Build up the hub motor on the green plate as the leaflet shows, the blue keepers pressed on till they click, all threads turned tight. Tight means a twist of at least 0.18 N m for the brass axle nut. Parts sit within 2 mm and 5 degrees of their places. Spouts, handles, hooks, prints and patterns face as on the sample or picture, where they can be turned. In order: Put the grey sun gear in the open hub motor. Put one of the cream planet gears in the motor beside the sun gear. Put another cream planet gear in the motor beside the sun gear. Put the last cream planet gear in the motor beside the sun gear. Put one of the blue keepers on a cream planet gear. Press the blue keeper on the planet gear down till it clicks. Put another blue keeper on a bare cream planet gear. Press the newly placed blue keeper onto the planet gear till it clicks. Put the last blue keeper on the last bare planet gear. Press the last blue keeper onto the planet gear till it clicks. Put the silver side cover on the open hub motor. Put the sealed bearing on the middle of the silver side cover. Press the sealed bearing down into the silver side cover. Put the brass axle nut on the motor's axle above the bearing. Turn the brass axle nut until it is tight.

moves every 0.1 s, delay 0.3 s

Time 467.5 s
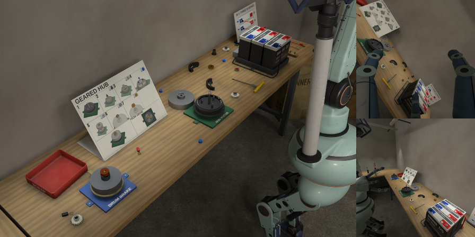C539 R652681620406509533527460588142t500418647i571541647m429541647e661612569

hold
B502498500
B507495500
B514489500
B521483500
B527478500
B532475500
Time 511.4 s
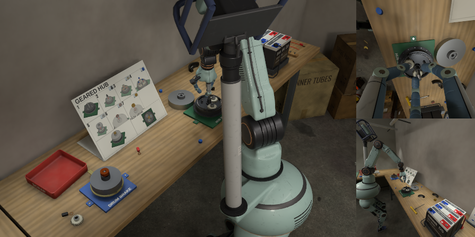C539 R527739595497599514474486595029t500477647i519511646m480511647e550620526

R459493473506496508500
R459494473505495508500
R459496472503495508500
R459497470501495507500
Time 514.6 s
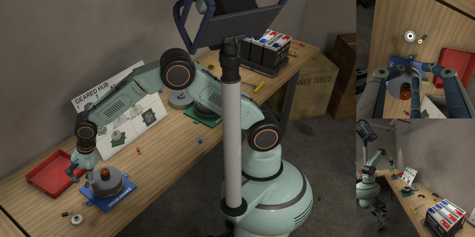C539 R413747463483598493439495579030t500477647i520511646m480511647e499641483

R492524477504497494500
R495522485502498496500
R497516492501499498500
R498511497
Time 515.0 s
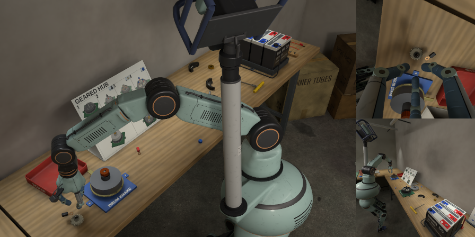C539 R408755448496600498436499577030t500477647i520511646m480511647e487659472

hold
hold
R500500500
hold
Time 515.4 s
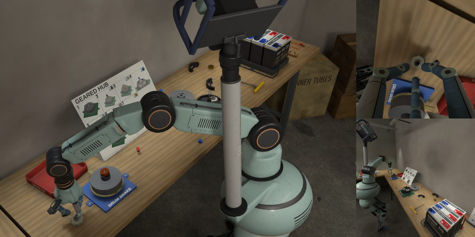C539 R407763444500600500434500575030t500477647i520511646m480511647e484669468

hold
R500505501
R499510502500499500500
R498516503
R497520504
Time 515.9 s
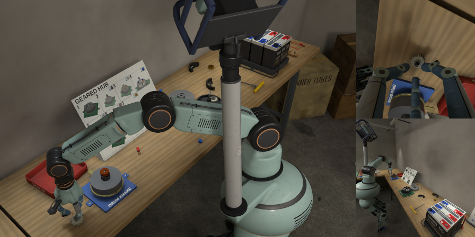C539 R407763444500600500434500575030t500477647i520511646m480511647e484669468

R498518503
R499513501t500506500i496498500m505498500
R500509500
R500507500t500506500i496498500m505497500
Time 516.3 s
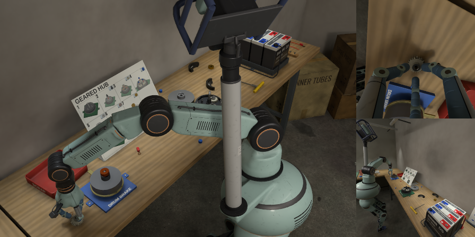C539 R406771445500600500434500575030t500477647i520511646m480511647e482673468

Ri496498500m503498500
R500501500t500504498i496498498m504497498
Rt500508496i490494495m510494494
Rt500512494i485491492m515491491
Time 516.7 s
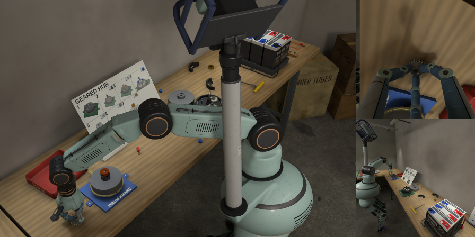C539 R406774445500600500434500575019t500483647i516509647m485509647e481676468

Ri486492492m514492492
Rt500512494i485491491m515491491
R500499500
R500494500
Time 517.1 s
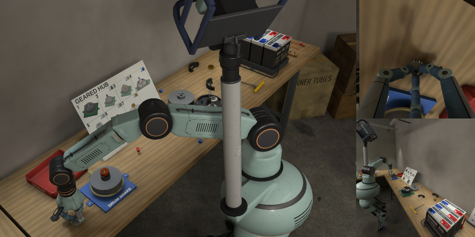C539 R406774445500600500434500575015t500485646i514508646m487508646e481676468

R500486501
R501476502499500501500
R502467504498500502500
R507463512497502504500
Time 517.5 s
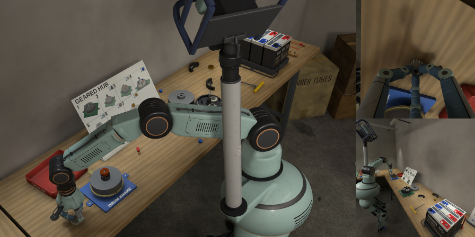C539 R406773445500600500434500575015t500485646i514508645m487508645e481676468

R512462521496505507500
R516464529496507510500
R519469532496508511500
R521474534496510511500
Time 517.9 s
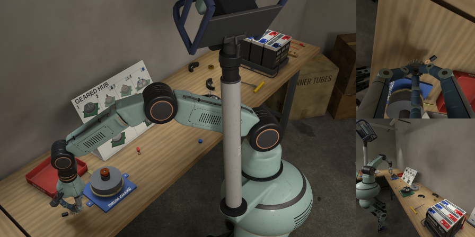C539 R408758449495600497435499576015t500485646i514508645m487508645e485663471

R522477535496511510500
R523479536496511510500
R523482536497511509500
R524483537498512508500
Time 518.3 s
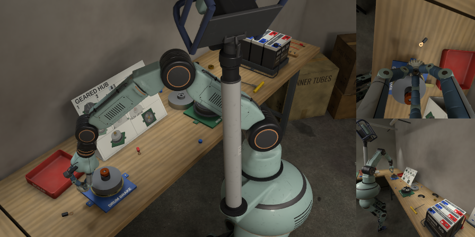C539 R415745463477597492447495585015t500485646i514508645m487508645e499640482

R524484538498513508500
R525486537499514507500
R525487537499514506500
R525488537499514505500
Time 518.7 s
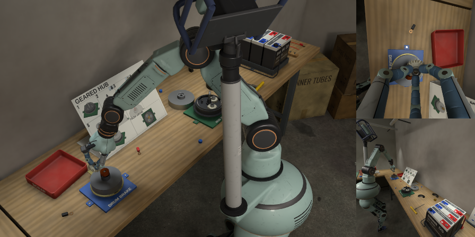C539 R425737480462592492464493593015t500485646i514508645m487508645e514627491

R526489538499514504500
R526490538499514503500
R526490537498515502500
R526491537498515501500
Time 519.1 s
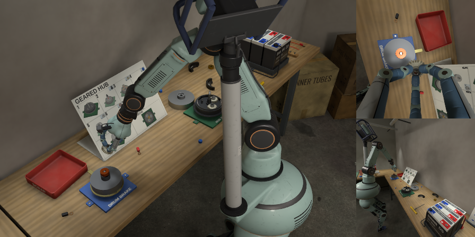C539 R435732497453588499485493599015t500485646i514508645m487508645e527619496

R527491538498515501500
R527492538498516500500
R527493537498516500500
R528493537498516500500
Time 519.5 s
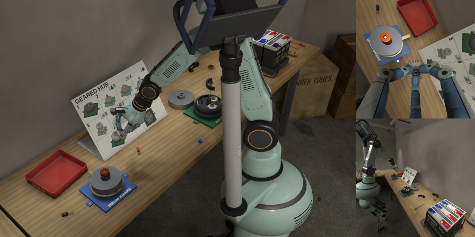C539 R446727514450587507508496600015t500485646i514508645m487508645e538614499

R528493537498516500500
R528495536498516500500
R528495536499517501500
R529496536499517501500
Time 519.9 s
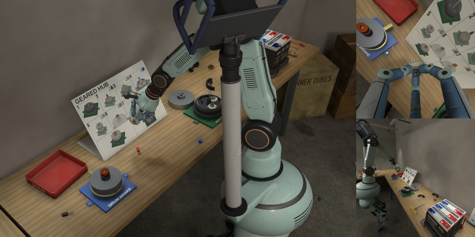C539 R458724531453587515531500595015t500485646i514508645m487508645e547612500

R529496536498517500500
R529497536498517500500
R529497535498517500500
R530498536498517500500
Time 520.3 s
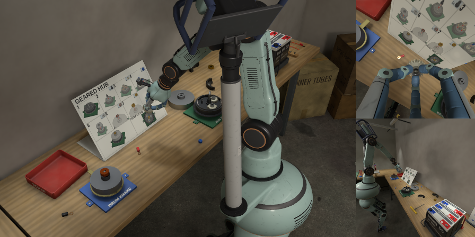C539 R470722547456587524554504584015t500485646i514508645m487508645e552610499

R530498535498517499500
R530499534497516498500
R530500535496516498500
R530501534494517497500
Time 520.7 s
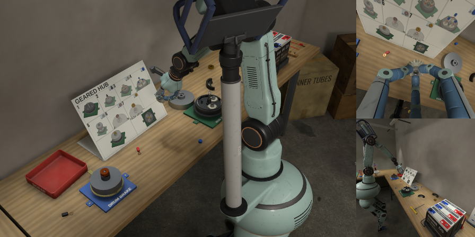C539 R483721563463588531574507567015t500485646i514508645m487508645e555610500

R530502534494517496500
R530503534494516496500
R530504533492515495500
R530505533491515495500
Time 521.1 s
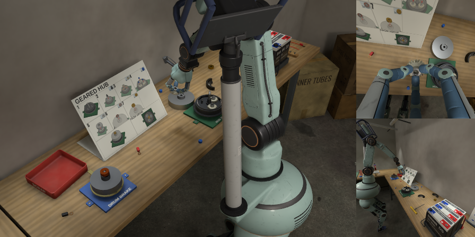C539 R496721578474591532588509546015t500485646i514508645m487508645e554611504

R529507532491514495500
R529510532489513495500
R529513531488513495500
R527516528489511496500
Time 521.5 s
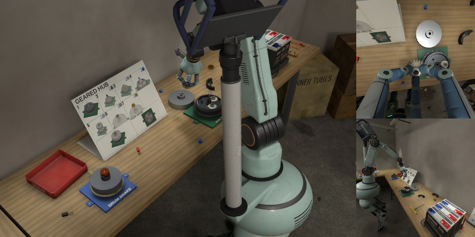C539 R509723593487596524597507524015t500485646i514508645m487508645e551614513

R525519525489509496500
R518521519491506497500
R511521512494503499500
R506516506
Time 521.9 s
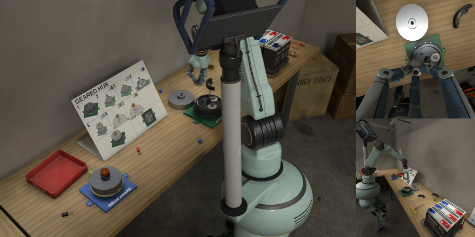C539 R520729604496599510600503507015t500485646i514508645m487508645e548622529

R503511502500501499500
hold
R499501500
hold
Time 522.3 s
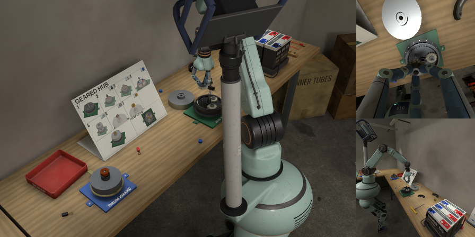C539 R525738610499600500600501501015t500485646i514508645m487508645e547629540

hold
hold
R500506500
R500513500500499501500
R499521500
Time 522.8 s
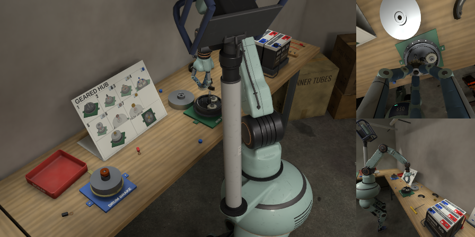C539 R525738610500600500600500500015t500485646i514508645m487508645e547630541

R498527499500500502500
R498527499
R500523500
R500518500
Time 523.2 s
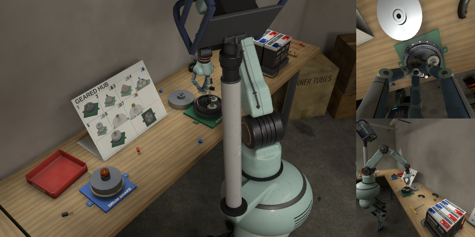C539 R525745610499600500600501501015t500485646i514508645m487508645e546632543

R500515500
R500513500
R500514500
R500512500
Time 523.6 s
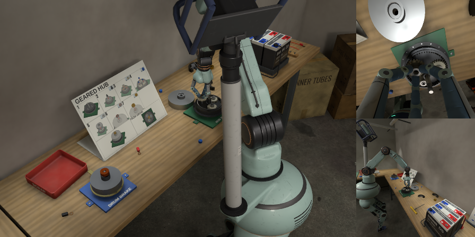C539 R525755610498600500600502501015t500485646i514508645m487508645e545636547

R500508499
R500504499t500512494i485491491m515492492
hold
hold
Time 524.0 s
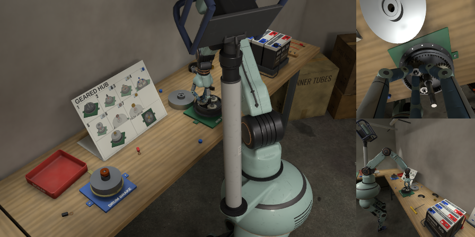C539 R525760610498600500600502501015t500485646i514508645m487508645e544639550

R500500500
Rt500509495i488493493m511494494
R500500500500499500500t500503498i496498498m504498498
Rt500499500i501501500m499500500
R500500500500499500500t500497500i502501500m497501500
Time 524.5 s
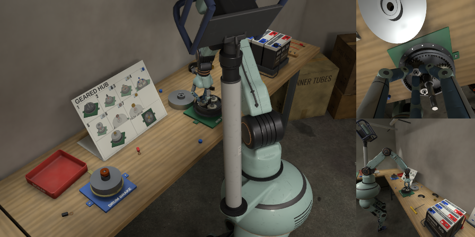C539 R525761610498600500600502501015t500485646i514508645m487508646e544639550

Rt500496500i503502500m496502500
hold
Rt500497500
R499499500
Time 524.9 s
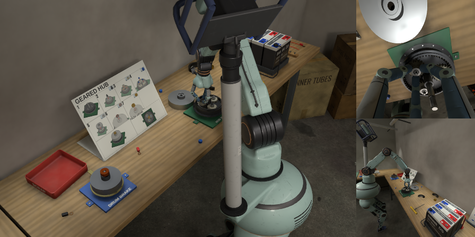C539 R525761610498600500600502502020t500483646i516509646m485509646e544639550

R499493500t500497501
R500486500t500498501i499499500
R500477500i499500500
R500470499i500500501m499501501
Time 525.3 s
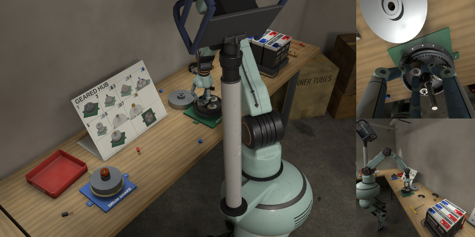C539 R525761610498600500600502502025t500480645i518510646m483510646e544639550

R500470493i501501501
R499473484500499500500
R497479470499497499500t500499500
R496485458499495499500
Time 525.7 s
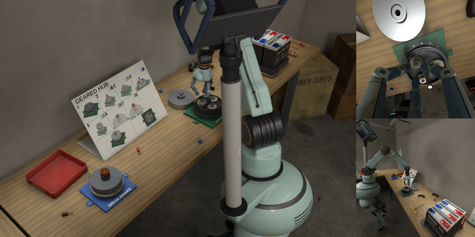C539 R525751610498600500600502502025t500479646i518510646m482510646e546634546

R496493452500495499500
R496499448500494500500
R496506448499493500500
R496511449499493499500
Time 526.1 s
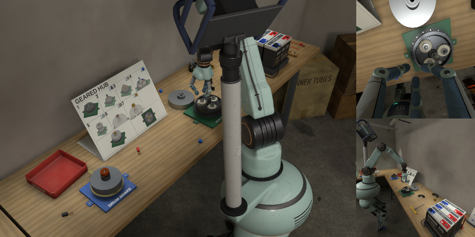C539 R524742595498600500600502507027t500478646i519511647m482511647e547625535

R496517451499493499500
R496522454499493500500
R497528460499493500500
R497531468499494500500
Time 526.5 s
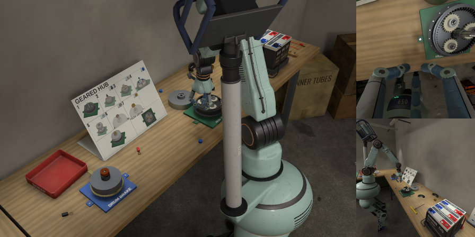C539 R523744575499600500599501516027t500478646i519511647m482511647e548618522

R498530478499496500500
R499527487500498500500
R500520494500499500500
R500512498
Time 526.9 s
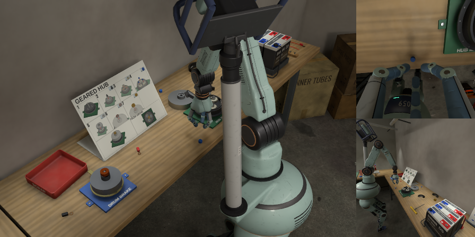C539 R522758556500600500596500527027t500478646i519511647m482511647e545619521

hold
R500501500
hold
hold
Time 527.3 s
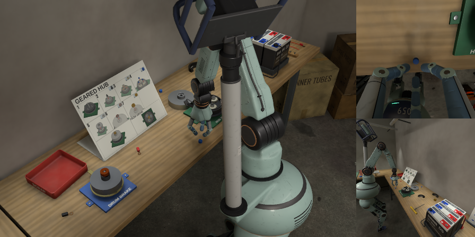C539 R522765554500600500596500528027t500478646i519511647m482511647e540623526

hold
R500505500
R500512500
R500519501
R500522501
R500520500
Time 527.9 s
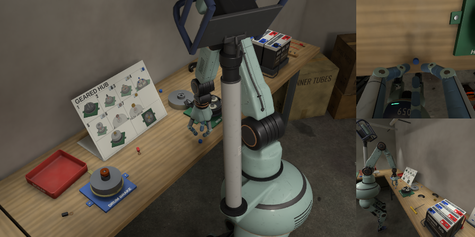C539 R522766554500600500596500528027t500478646i519511647m482511647e539623527

R500515500t500504501i496497500m504497500
R500510500
R500507500t500504500i495497500m505497500
Rt500505500i496498500m504498500
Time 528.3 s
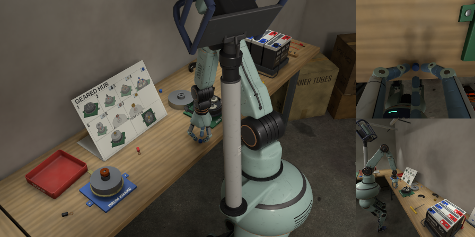C539 R522775554500600499596500528027t500478646i519511647m482511647e535629533

Rt500504498i495498498m505497498
Rt500507497i491495495m509495495
Rt500510495i487492492m514492492
Rm513493493
